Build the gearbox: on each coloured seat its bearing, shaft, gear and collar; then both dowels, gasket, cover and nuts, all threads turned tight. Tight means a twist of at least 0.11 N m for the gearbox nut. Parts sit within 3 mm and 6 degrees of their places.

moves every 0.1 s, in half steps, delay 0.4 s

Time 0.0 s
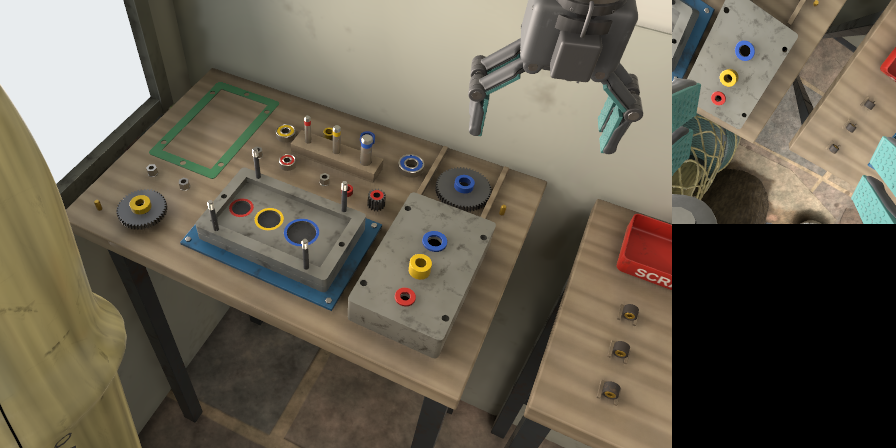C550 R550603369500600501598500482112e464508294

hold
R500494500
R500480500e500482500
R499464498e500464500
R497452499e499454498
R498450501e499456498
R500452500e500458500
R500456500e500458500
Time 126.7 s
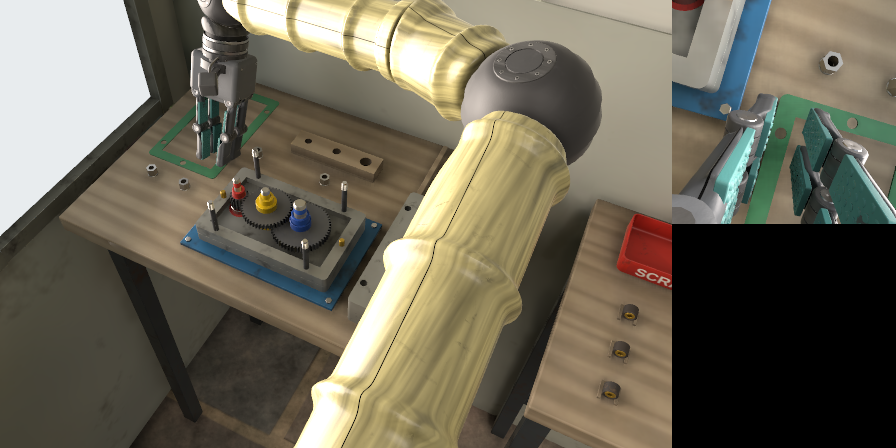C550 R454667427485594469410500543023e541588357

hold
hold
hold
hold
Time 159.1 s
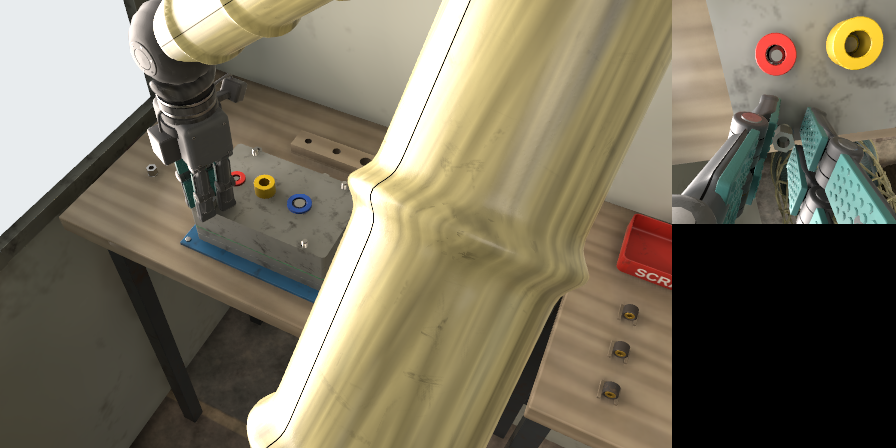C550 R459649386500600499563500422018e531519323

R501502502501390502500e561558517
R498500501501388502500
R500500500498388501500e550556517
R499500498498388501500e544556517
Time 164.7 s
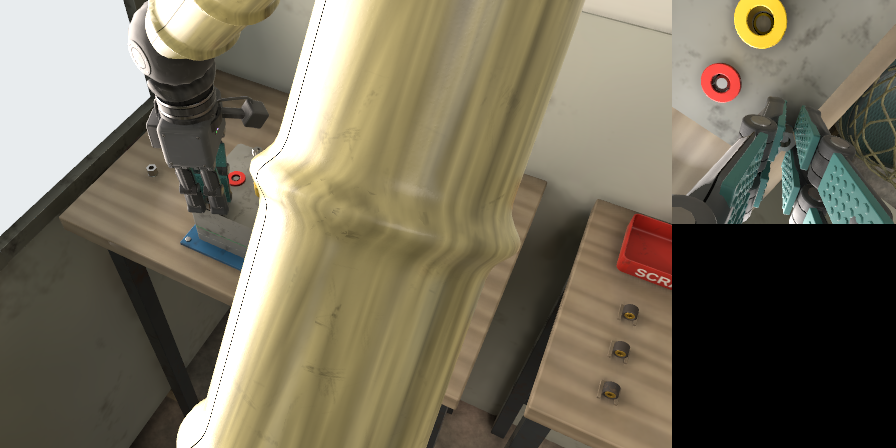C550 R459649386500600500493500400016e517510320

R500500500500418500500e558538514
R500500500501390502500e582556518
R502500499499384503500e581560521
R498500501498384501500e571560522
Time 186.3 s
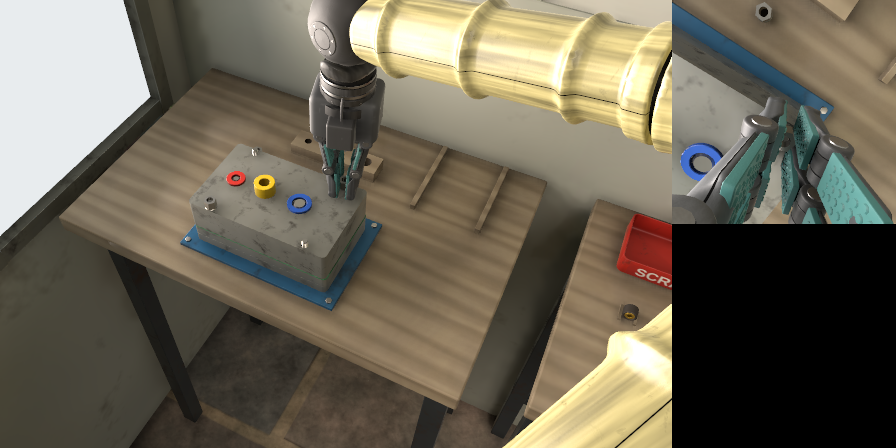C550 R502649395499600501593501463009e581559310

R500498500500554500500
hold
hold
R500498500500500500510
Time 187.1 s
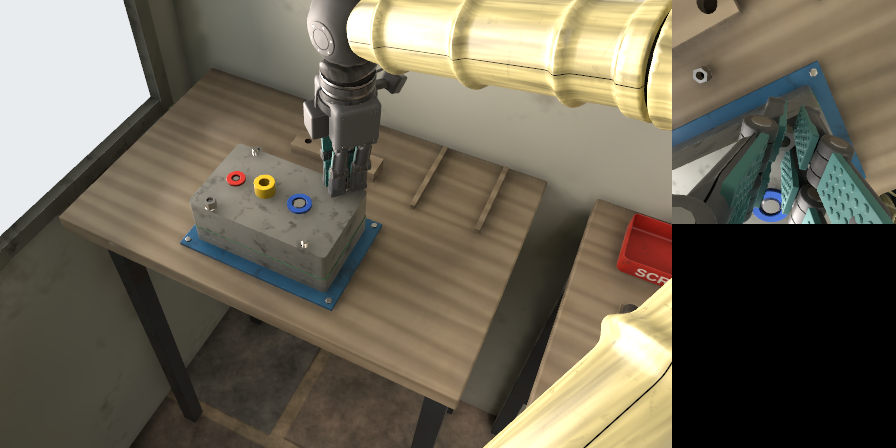C550 R502649395499600501537501407009e578553309

R498500501500468500500e505514502
R498500501500424500500e512526504
R500500500500400500500e514530504
R500500500500394500500e513528502
R499498498500394500500
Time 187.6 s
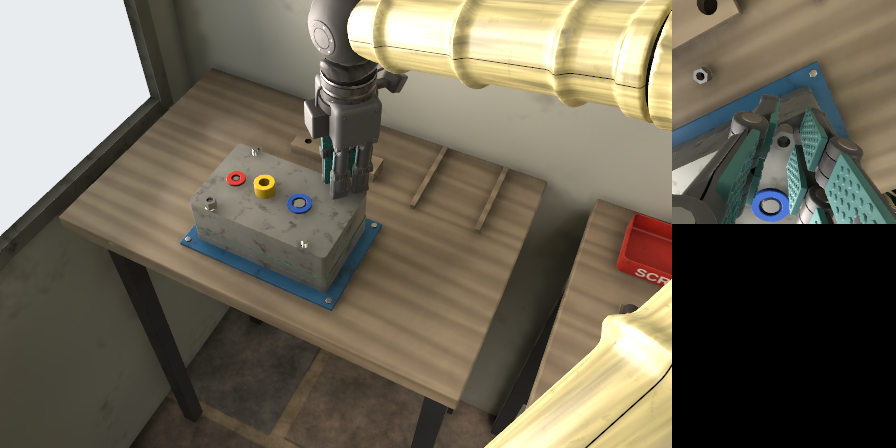C550 R502648395499600501537501407018e578553309

R498498501500392500500e511526502
R498500501502392499500
R500502500502394499500e510526503
R499500498500394500500
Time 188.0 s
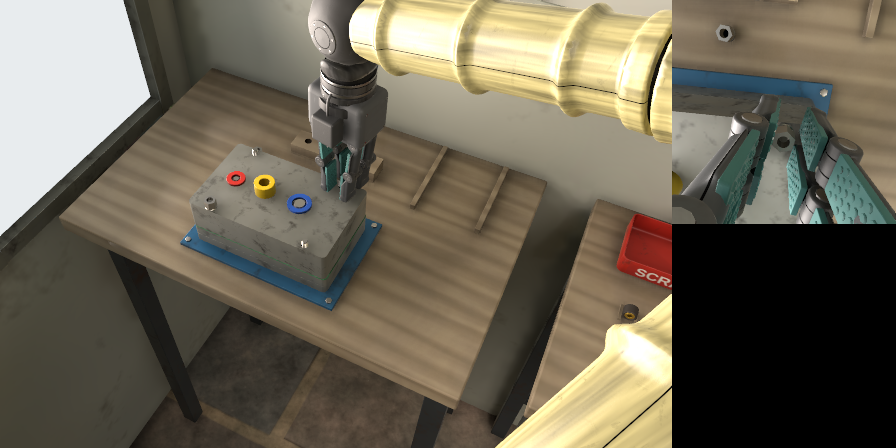C550 R502649395499600500586501449018e581559310

R500498500500392500500e509524501
R498500501500392500500
R498500501500396500500e508524504
R497498499500398500500
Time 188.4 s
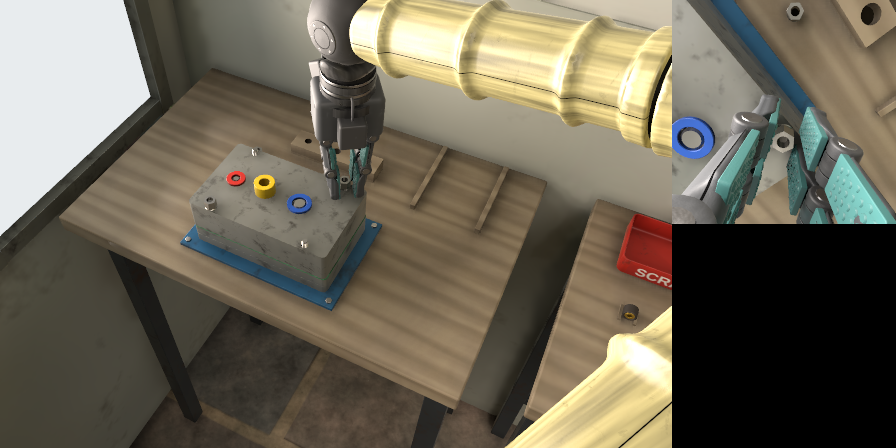C550 R502649395499600500594501535018e583565310

R499500498500398500500e508518499
R500500500502398499500
R500500500500398500500e507522502
R498500501500398500500
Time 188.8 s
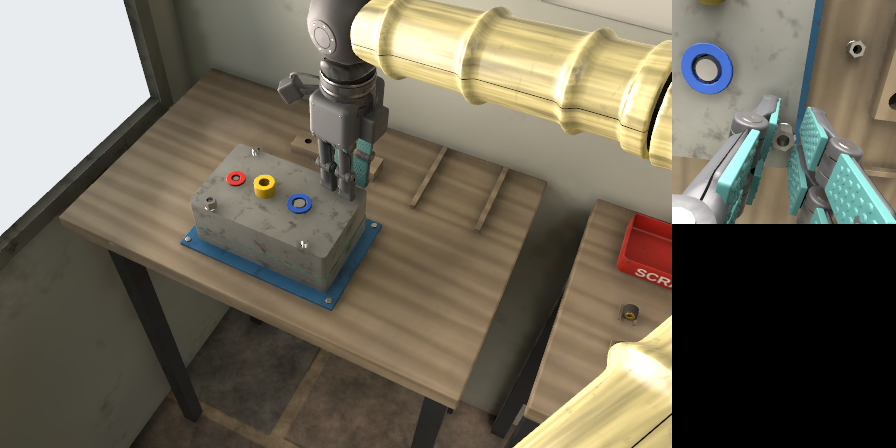C550 R502648395499600500550500587018e585568311

R498500501501396502500e506518500
R499500498500398500500
R500498500500398500500e504516501
R498498501500398500500
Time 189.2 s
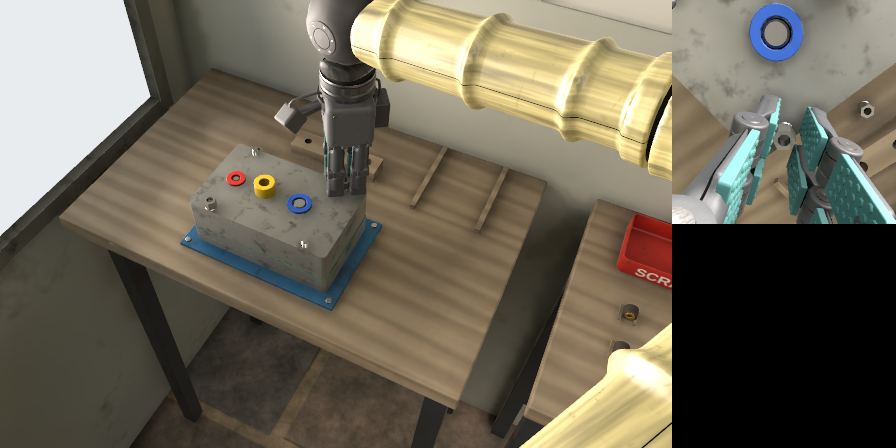C550 R502648395499600500467500595018e586573311

R498500501500410500482e506516500
R498500501500448500500
R500500500500484500500
R500500500
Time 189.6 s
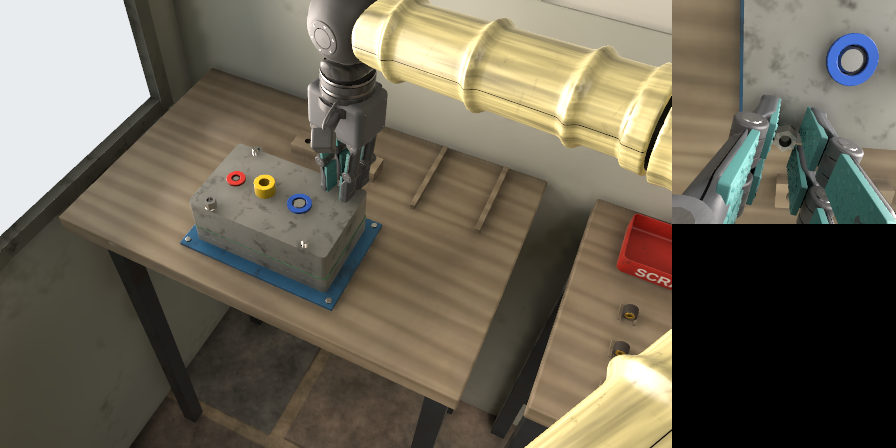C550 R502648395499600500411499546018e587576311

R500500500500512500500
R500500500500552500500
R500500500500588500500e497490499
R500500500500604500500
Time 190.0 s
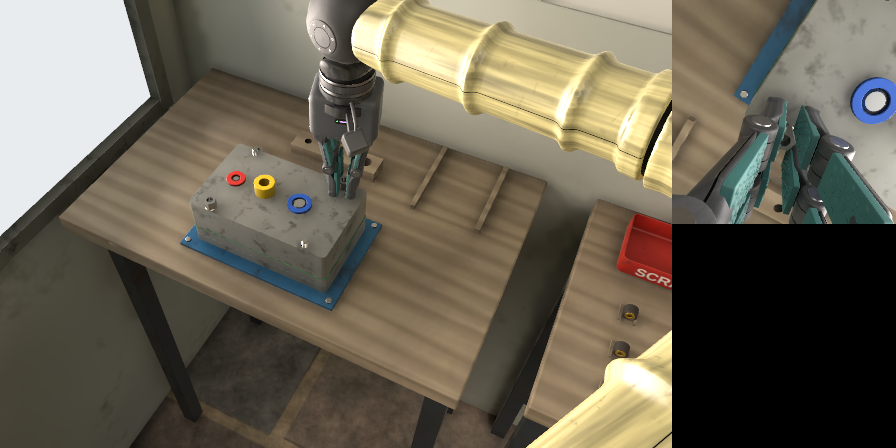C550 R502648395499600500401499515009e587578311

R500500500500604500500e496486499
R500500500500604500500
R500500500499606498500e496484499
R498500501499606498500
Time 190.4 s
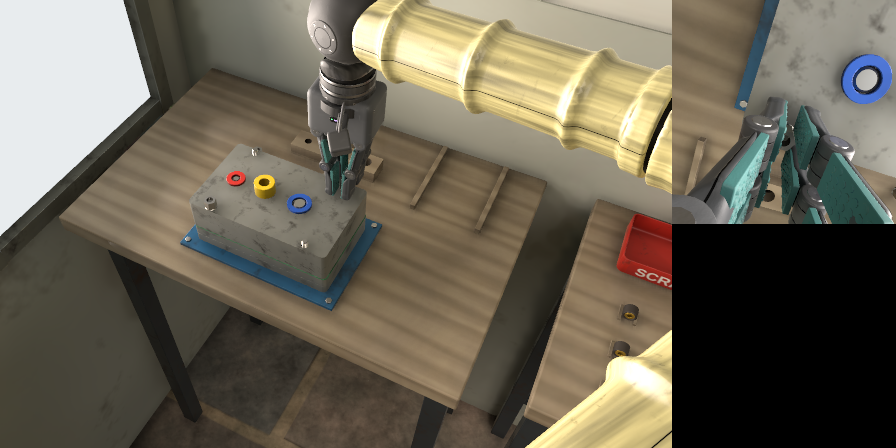C550 R502648395499600500417499556009e587575311

R500500500500606500500e494486500
R500500500500606500500
R500500500498604501500e493482498
R500500500498604501500e494484500
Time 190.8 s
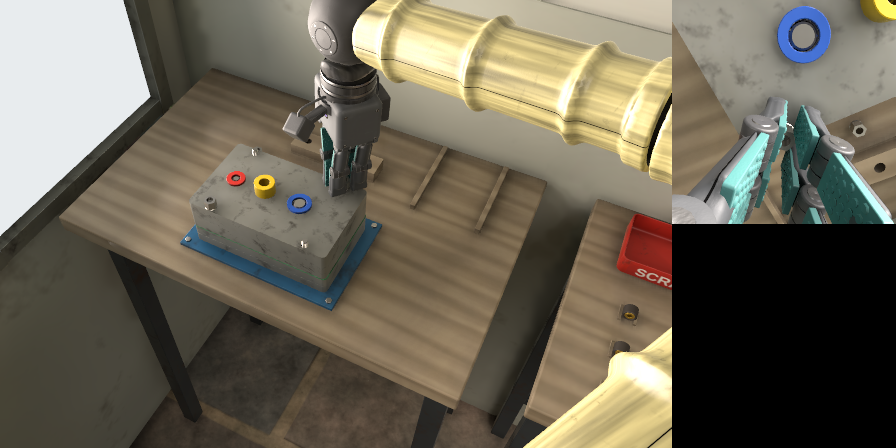C550 R502648395499600501471499596009e586573311

R500500500500606500500
R500500500500606500500e490480501
R500500500498604501500
R500498500498604501500e490482501
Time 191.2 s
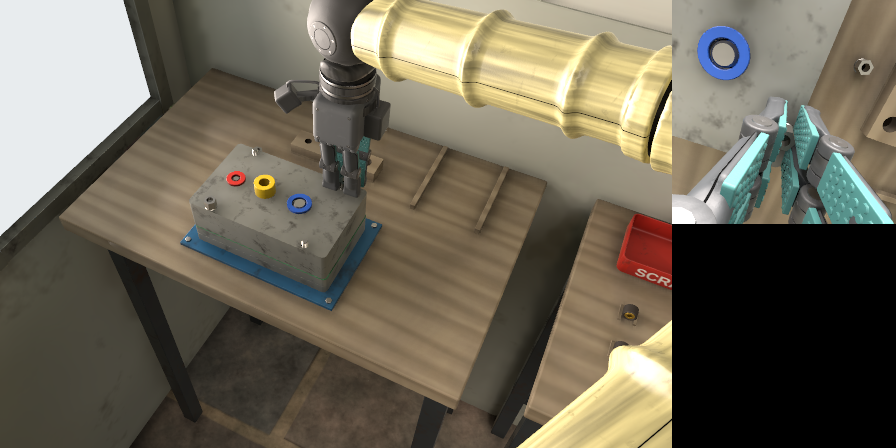C550 R502649395499600500555500583009e585568310

R500498500499606498500
R500498500499606498500e489478499
R500498500500606500500
R500498500498604501500e487476500
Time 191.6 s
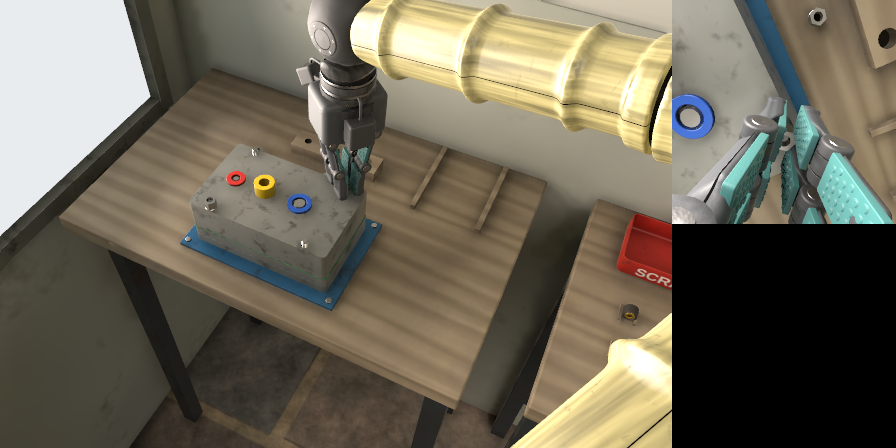C550 R502649395499600501595501530009e583564310

R500498500498604501500
R500498500500604500500e484472501
R500498500499606498500e485474501
R500498500499606498500
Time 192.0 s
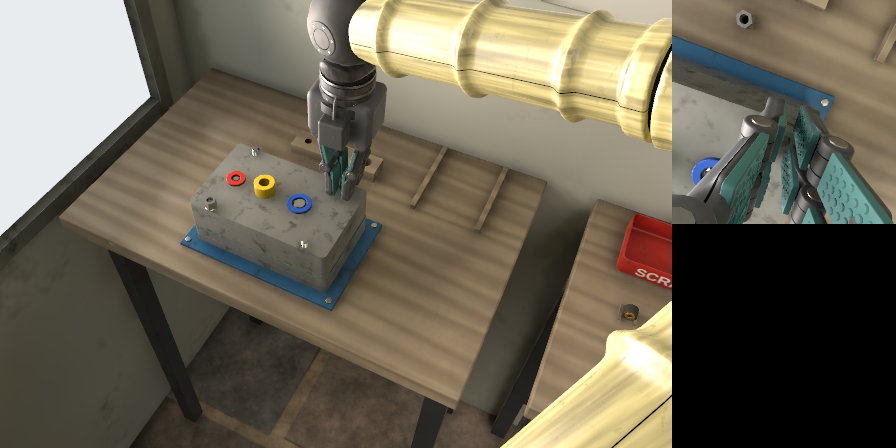C550 R502649395499600501589501454009e581559309

R500498500497604499500e481468500
R500498500498600501500
R500498500500566500500e487478498
R500498500499526498500
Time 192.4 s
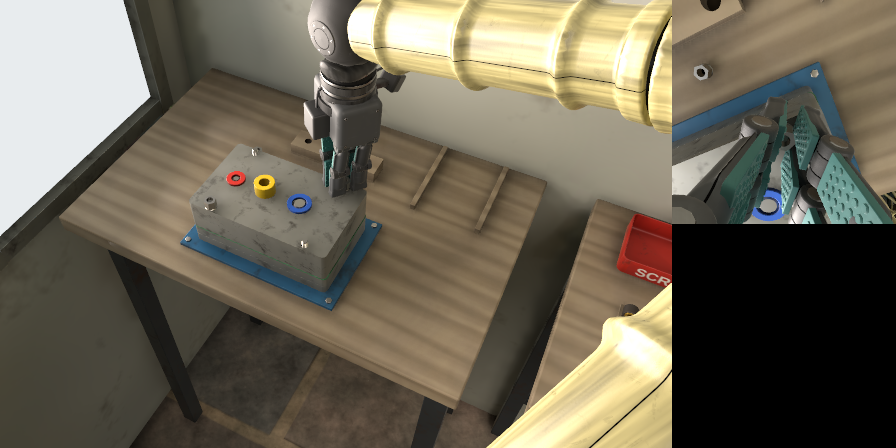C550 R502649395499600501521501402009e577552309

hold
hold
R500498500500500500510
R500498500500500500509
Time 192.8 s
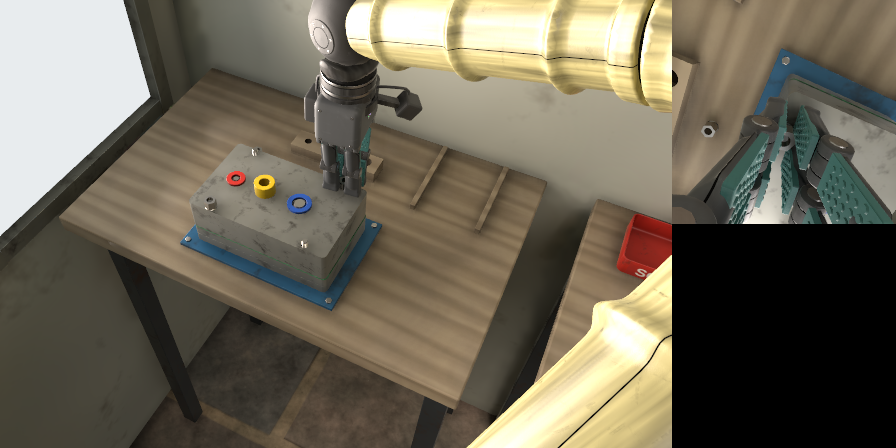C550 R502649395499600500464500407009e574547309

hold
hold
R498500501500480500500
R498500501502438499500e513522502
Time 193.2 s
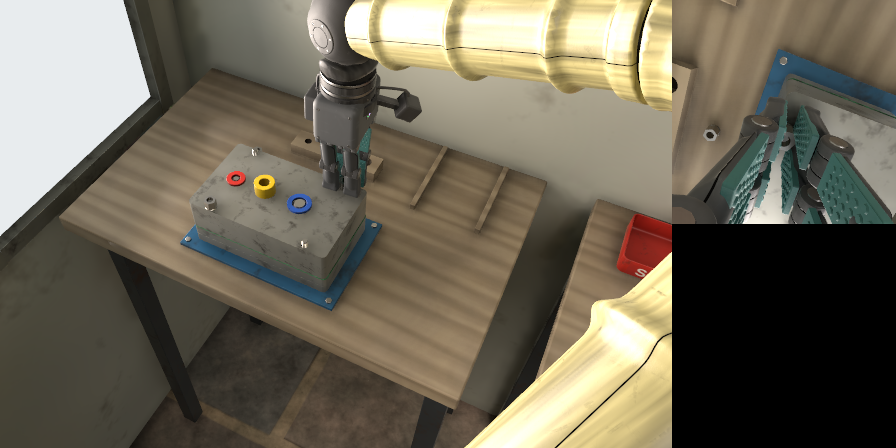C550 R502649395499600500463500407018e575547309

R500500500502406499500
R499500498500394500500e520534502
R499500498500394500500
R500500500500394500500e517532501
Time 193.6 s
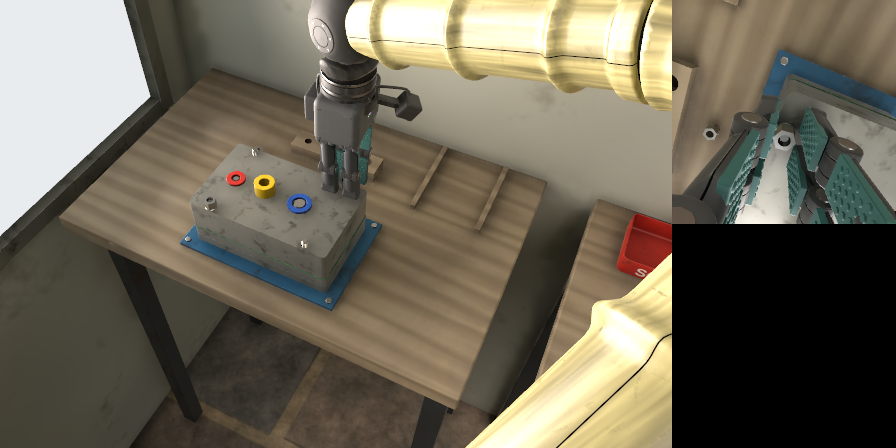C550 R502648395499600500468500405018e575548309

R498500501500394500500e516532503
R498500501500394500500
R500500500500394500500e511526502
R497500499500392500500
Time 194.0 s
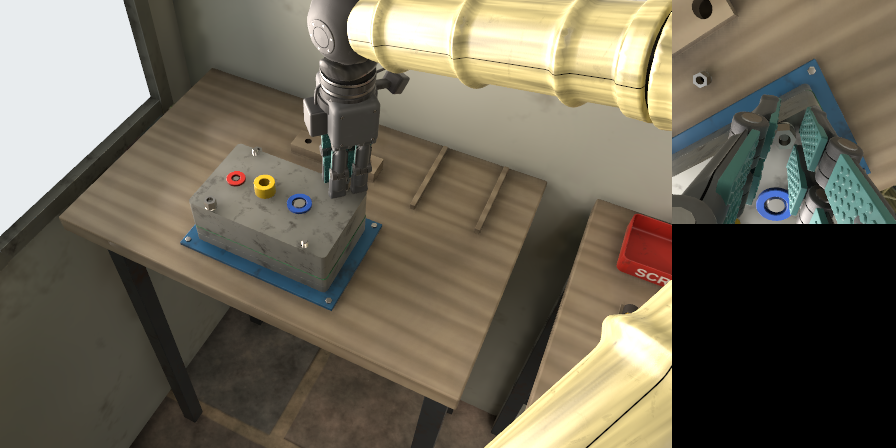C550 R502649395499600500549501413018e579556309

R500500500500392500500e513526500
R498498501502394499500
R499500498500394500500e511526501
R499500498500394500500
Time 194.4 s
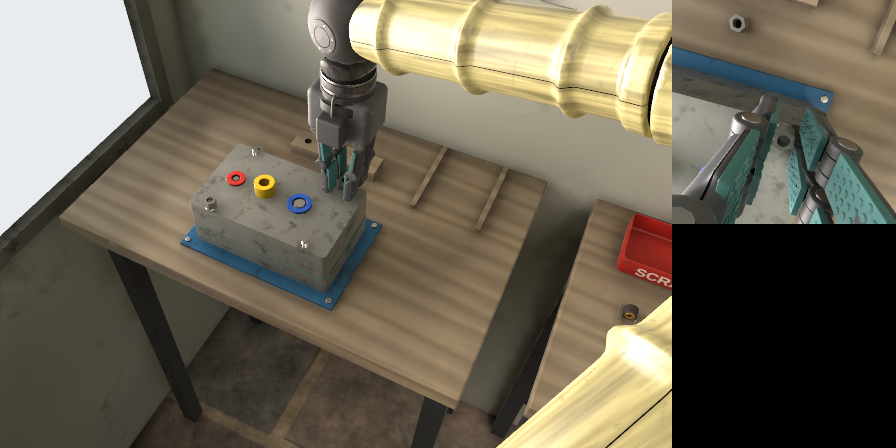C550 R502648395499600500593501464018e581560310

R500502500500394500500e509522501
R498500501500392500500e509522501
R498500501500392500500
R500500500500394500500e507520502
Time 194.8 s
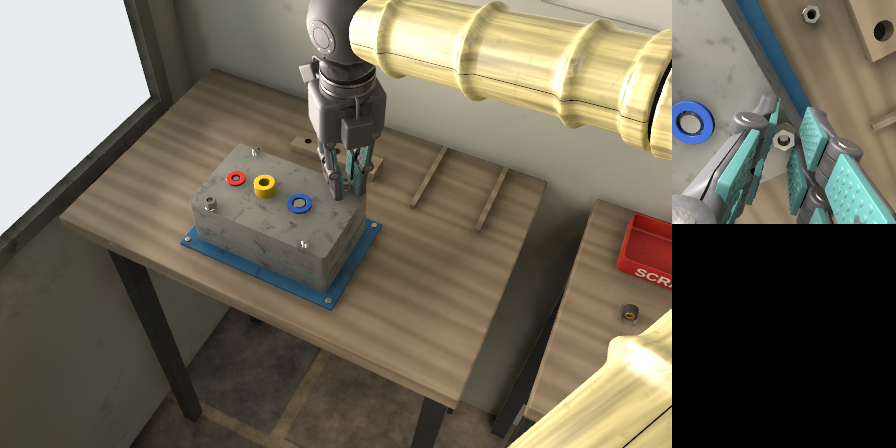C550 R502648395499600500586501551018e584566310

R500498500501394502500
R500500500501394502500e508520499
R498498501502396499500
R497500499502396499500e503518503
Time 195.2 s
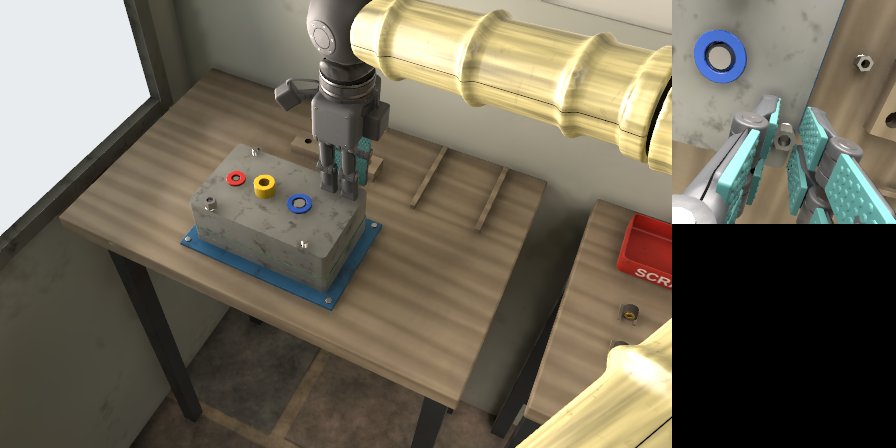C550 R502649395499600500533500594018e585570311

R497500499500396500500
R500500500500398500500e503518503
R500500500500400500500
R498500501500398500500e506518500
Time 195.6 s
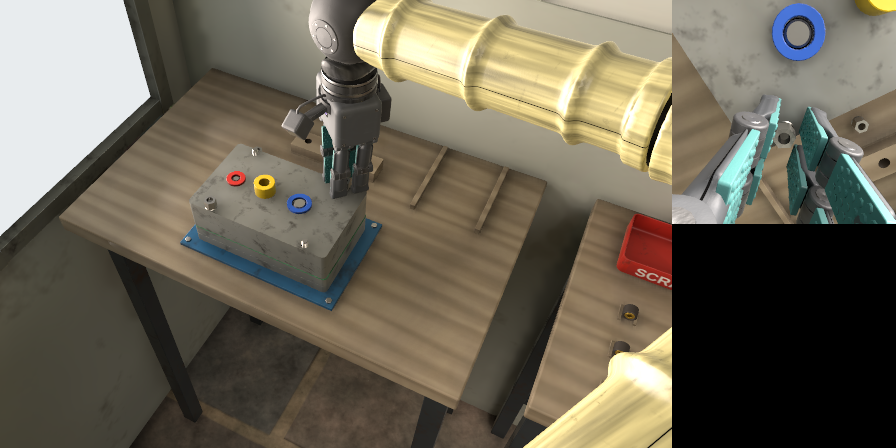C550 R502648395499600500457499590018e586573311

R498498501500398500482
R500500500500428500500
R500500500500470500500
R500500500
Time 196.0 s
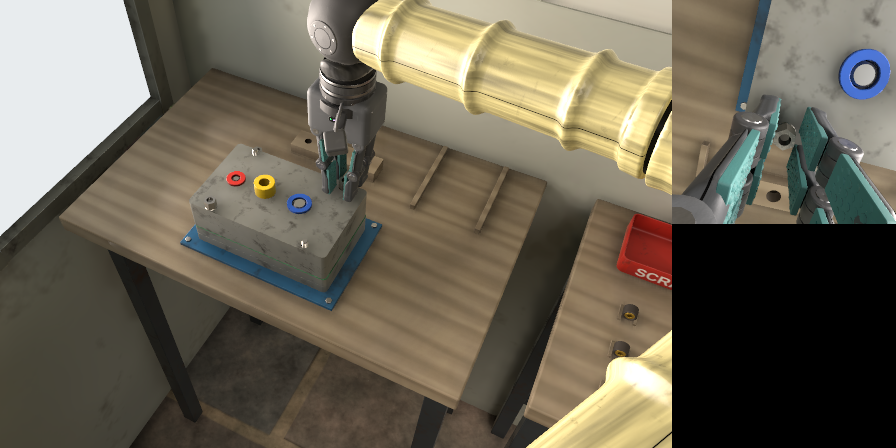C550 R502649395499600500407499536018e587577311

hold
R500500500500532500500e502502499
R500500500500574500500
R500500500500598500500e497490499
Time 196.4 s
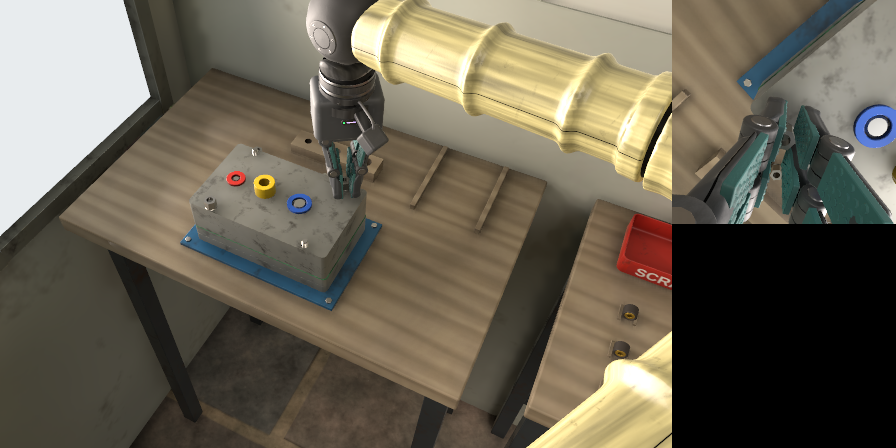C550 R502648395500600500401500485009e587578311

R500500500500604500500
R500500500500604500500e497486497
R500500500500604500500
R500500500500604500500e496486499
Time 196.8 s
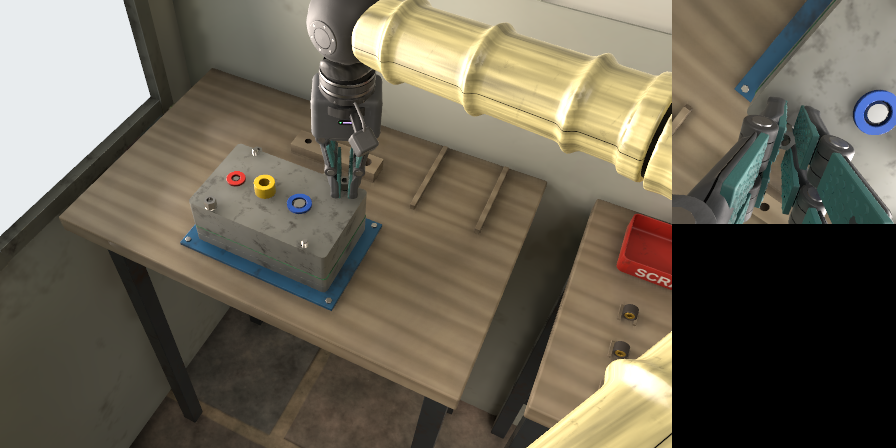C550 R502649395499600500402499520009e587577311

R500498500499606498500
R498498501498606501500e496486499
R498498501498604501500
R500498500500604500500e494484500
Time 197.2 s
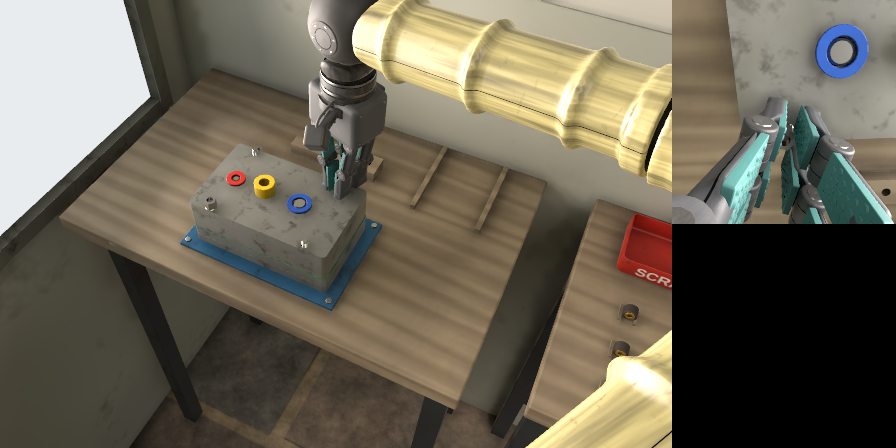C550 R502649395499600500436499577009e587574311

R500498500499604498500
R500498500499606498500e494482500
R500498500500606500500
R500498500500604500500e493480498
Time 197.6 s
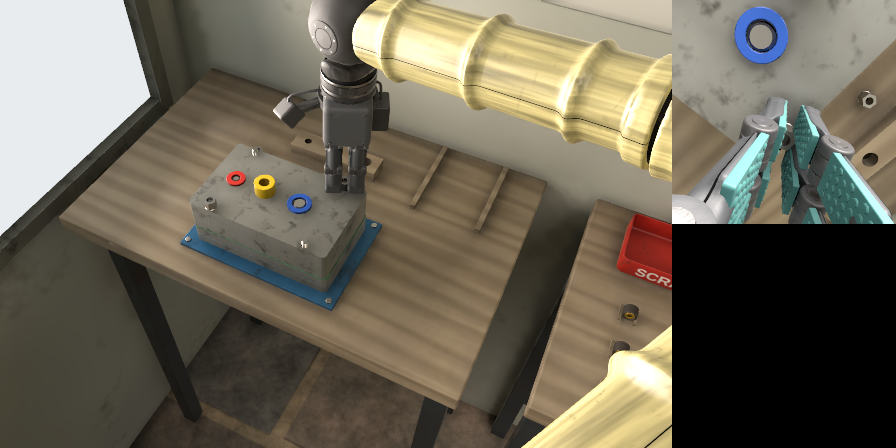C550 R502649395499600500519500598009e585570310

R500498500500604500500
R500498500498604501500e489480499
R500498500498606501500e489478499
R500498500499606498500e489478499
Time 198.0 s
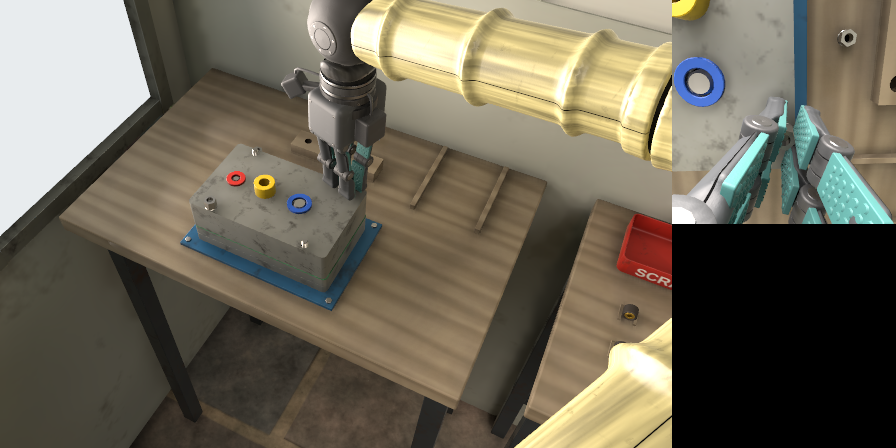C550 R502649395499600501577501564009e584567310

R500498500499604498500
R500498500500604500500e487476500
R500498500498606501500
R500498500498604501500e485474501
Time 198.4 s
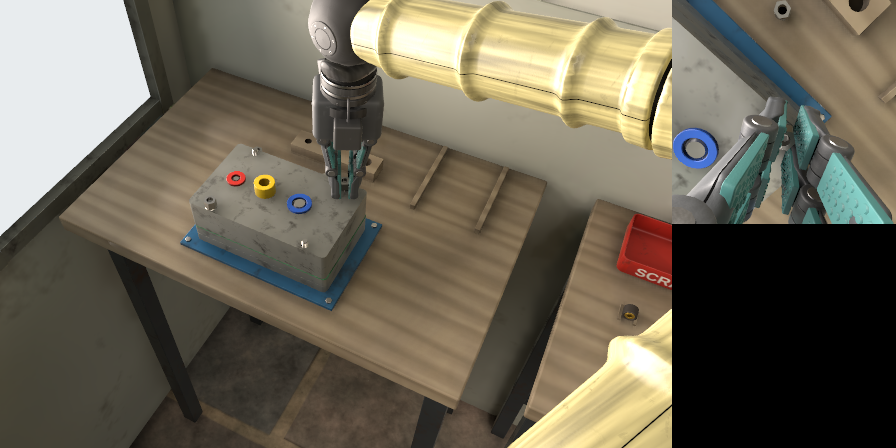C550 R502649395499600501600502492009e583562310

R500498500499576498500
hold
R500498500500510500500
hold
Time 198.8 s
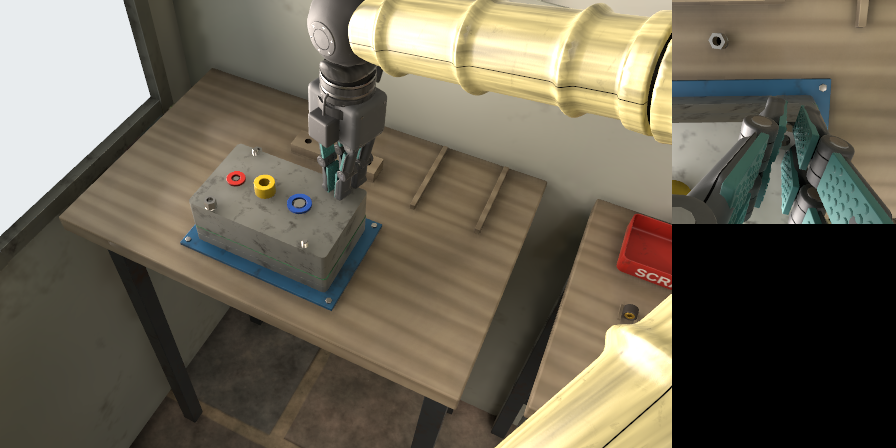C550 R502649395499600501566501424009e580557310

R500498500500502500510
R498498501500500500509
R498498501500500500500
hold
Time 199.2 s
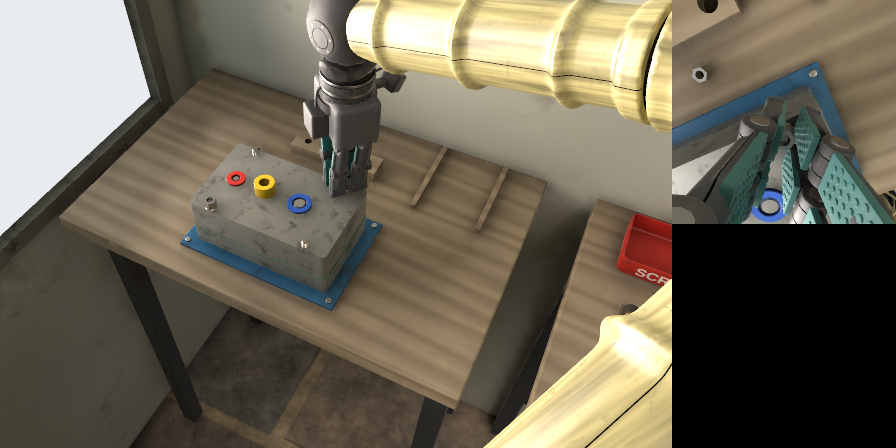C550 R502649395499600500537501407010e578554309

hold
R498488501500494500500
R498472501500484500500e504500494
R496466506500454500500e506506498
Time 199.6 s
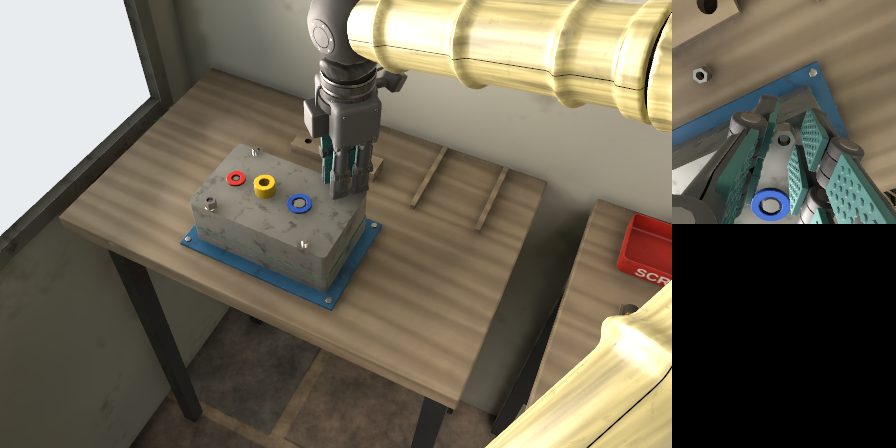C550 R502648395499600500537501407019e578554310

R494472513500420500500e504514505
R492482520500402500500e501520515
R491490524500396500500e498522520
R488494527500396500500e497522522
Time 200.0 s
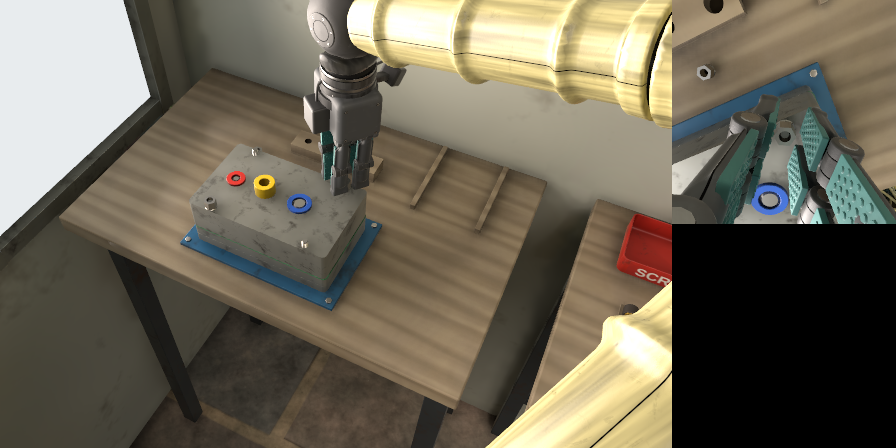C550 R502646395499600500542501409019e579554309

R486498528502396499500e494524525
R486502528502396499500e494524525
R488506527500394500500e493526528
R488508527500394500500e492526526
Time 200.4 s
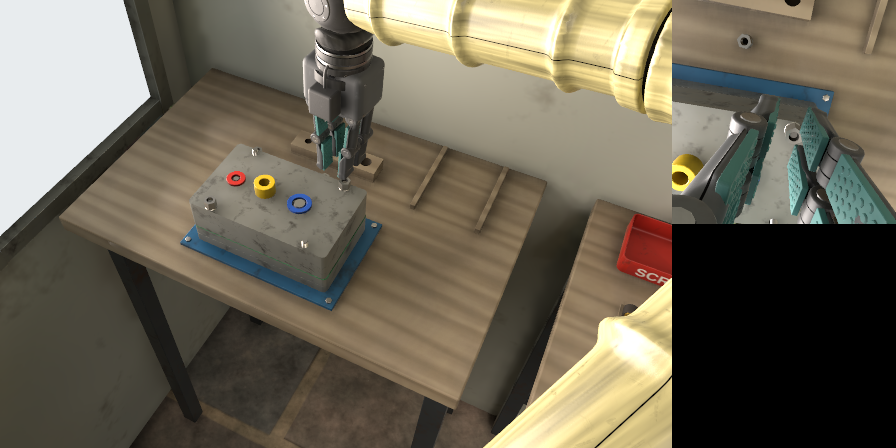C550 R501641400499600500593501463019e579559313

R488508527500396500500e494528525
R488510525502396499500e493528523
R488510525502396499500e491526524
R489514525500394500500e491526524
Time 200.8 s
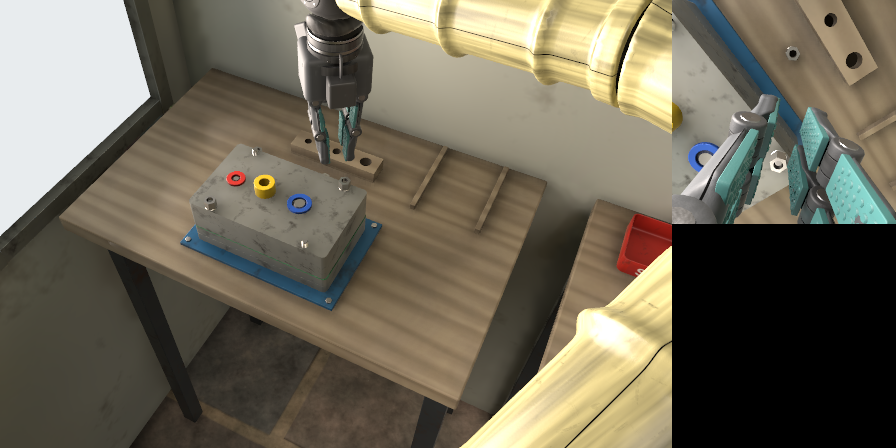C550 R498641406499600500592501539019e577564319

R489516525500394500500e493526522
R491518522500396500500e493528522
R491522518500396500500e496530518
R493522515502396499500e497528516
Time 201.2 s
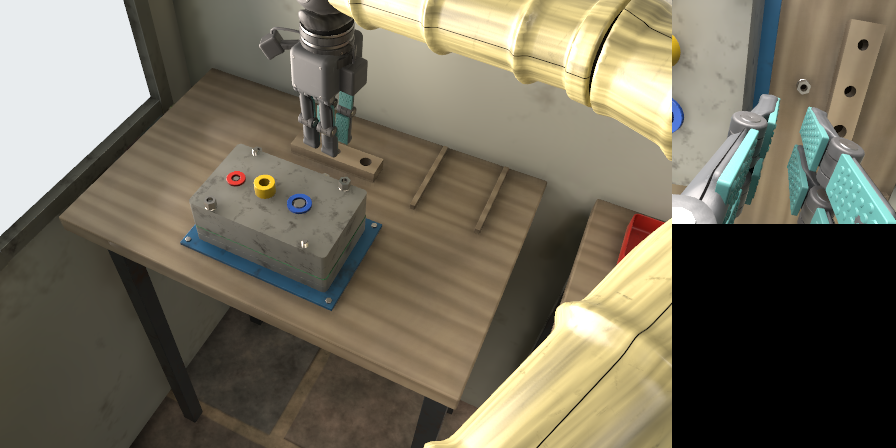C550 R496644412500600500538500593019e575570324

R495528510502396499500e499528511
R496528508500400500500e501526508
R498528505500432500500e501526508
R498526501500472500500e501516504
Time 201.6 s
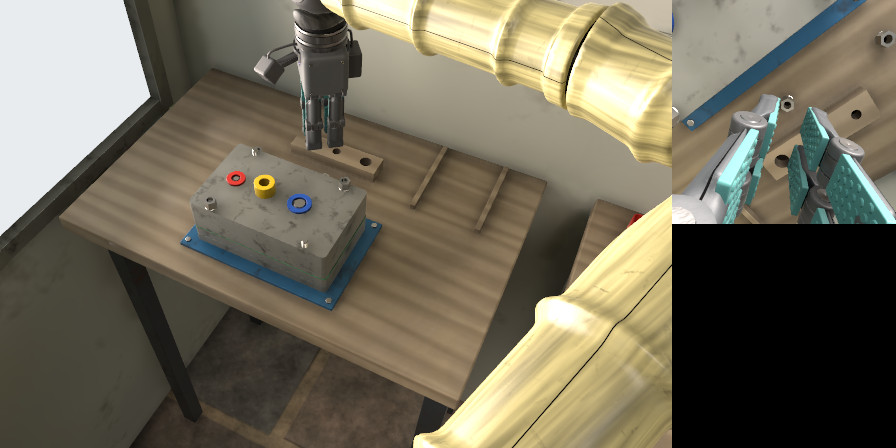C550 R494647416500600500471500596019e574575328

R499518498
hold
hold
R503530497500500500500
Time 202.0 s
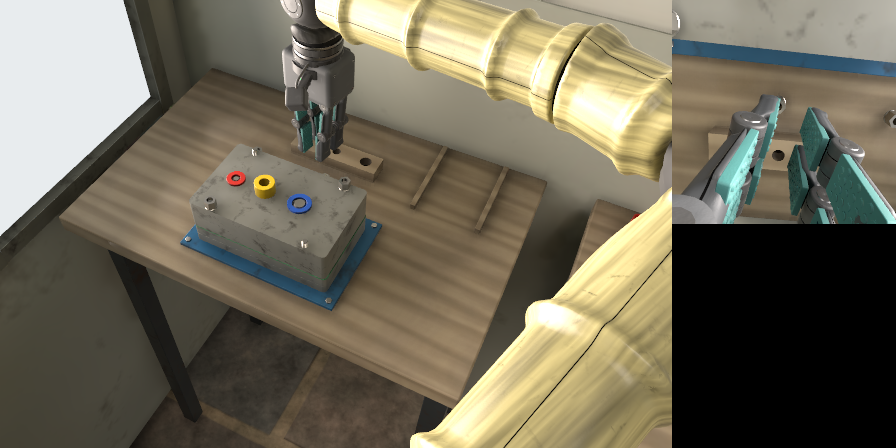C550 R493654418500600500417500556019e574581330

R509560495500498500500
R509562495e507530502
R501544497e505526502
R499528498
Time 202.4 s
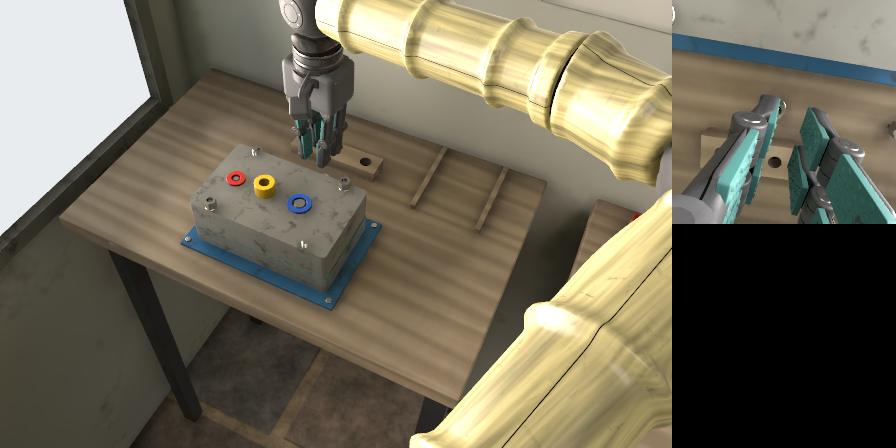C550 R493656418500600500417500555019e574581330

R497516499
R498506501
R500502500
R500500500500500500481
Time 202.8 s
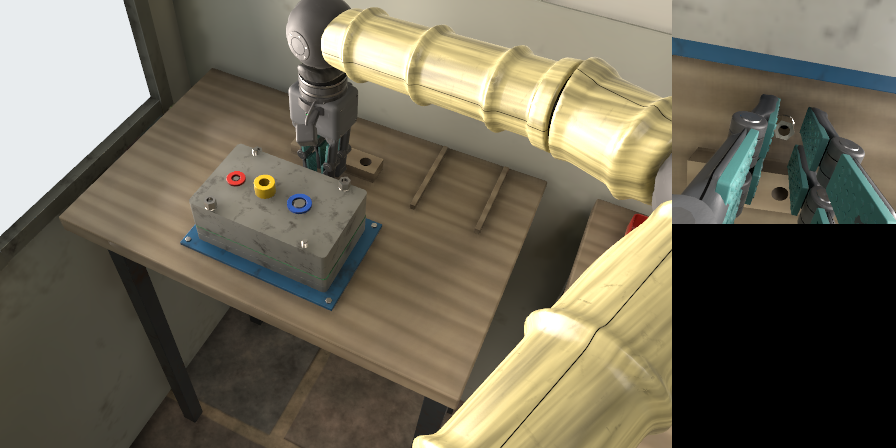C550 R495668417500600500416500554019e575587331

hold
hold
hold
hold
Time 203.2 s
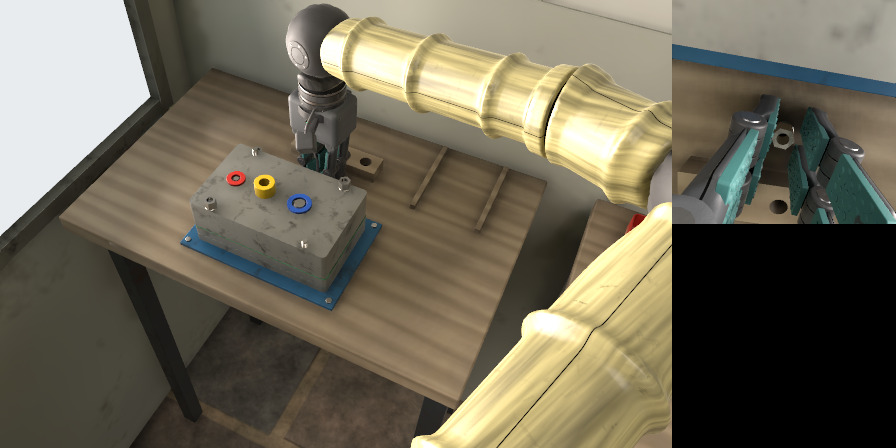C550 R495670417500600500416500554018e575587331

hold
R499482498
R499462498500496500500
R499438496500486500500e503478490
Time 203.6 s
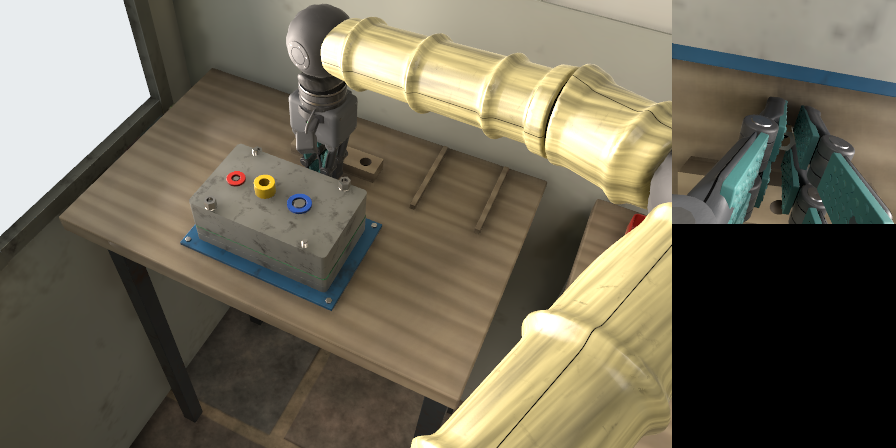C550 R495669417500600500416500554009e575587331

R497422492500476500500e504474488
R497408486500470500500e508466480
R497404473498468501500e509460476
R495408455498466501500e515466470
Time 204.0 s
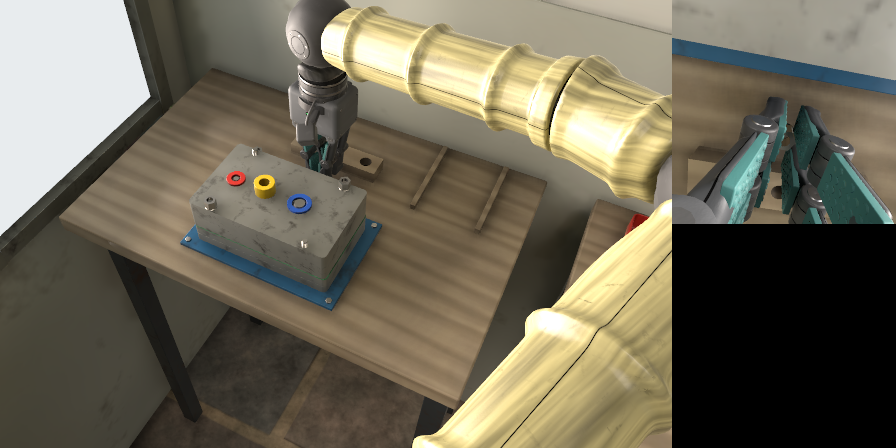C550 R495664417500600500415500552009e575585330

R494420439498466501500e521472463
R492442420500466500500e528480457
R491466406499466498500e533490453
R491488398497466499500e534500452
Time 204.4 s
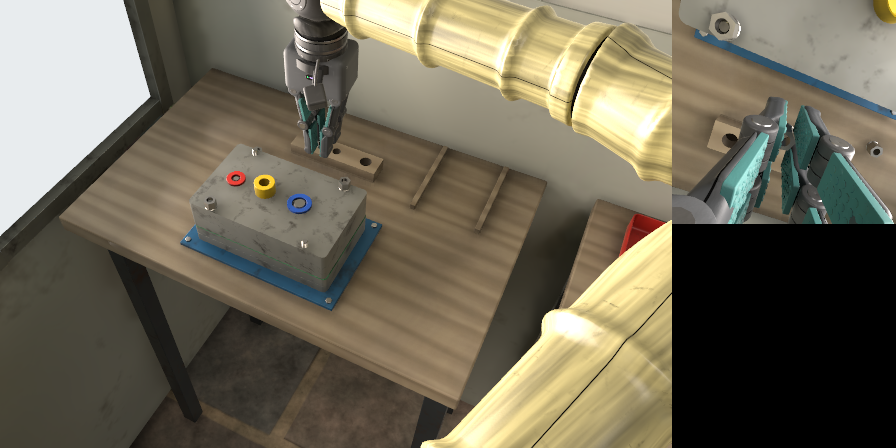C550 R494645412499600501405499532009e576578326

R489502398498466501500e533508455
R490512402498468501500e532512457
R492520410498470501500
R493526430498476501500
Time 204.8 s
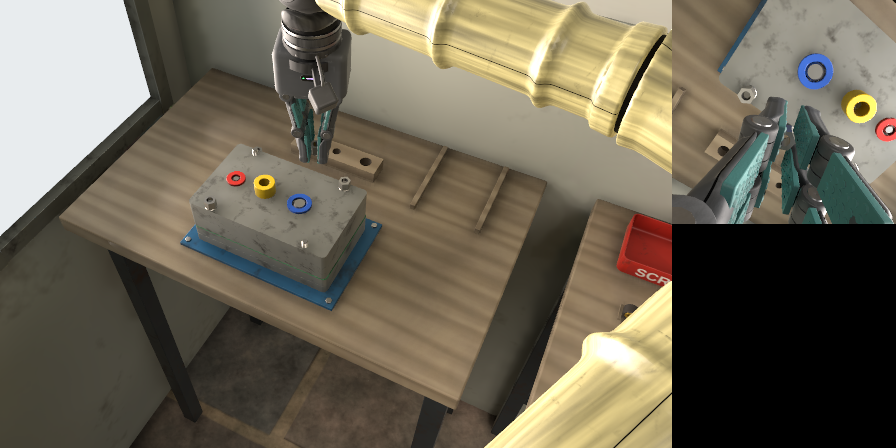C550 R492634394500600501400500507009e582574317

R493528456498484501500
R497530480
R498526494497498499500
R499514498
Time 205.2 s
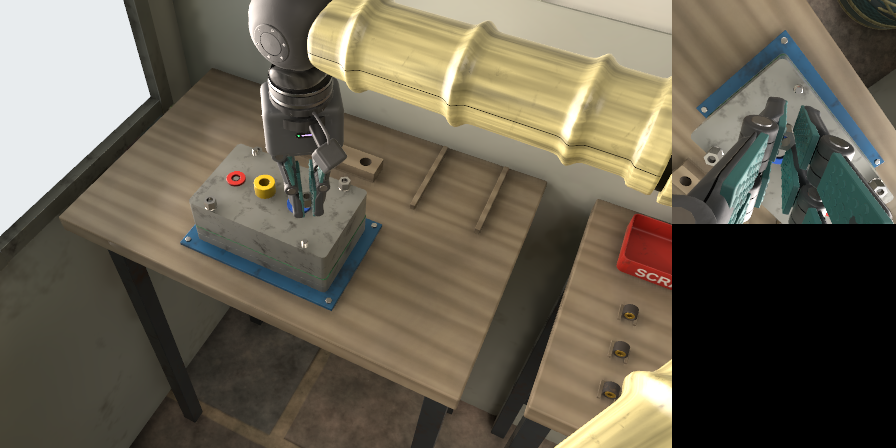C550 R491637374500600501401500483009e589576307

R498504501
hold
hold
R500510500501492502500
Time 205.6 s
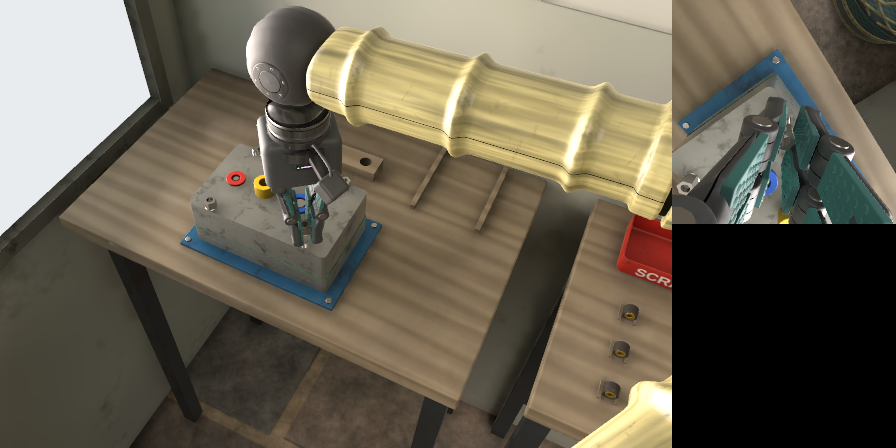C550 R490642370500600500402500478009e591578305

R497518499501484502500e504516501
R497518499500488500500e503514503
R498512501500492500500e499510504
R498510501500478500500e503510501
